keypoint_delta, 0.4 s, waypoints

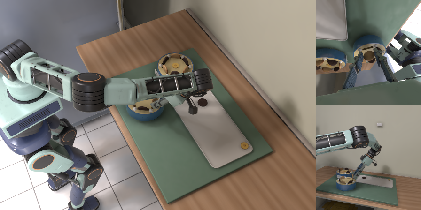R 20 1067 776, -45 83 33, -59 0 -81, 40. Camera 1180, 1 82 58, 100 -1 0

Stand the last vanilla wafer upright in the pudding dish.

R500506500497501497503501504
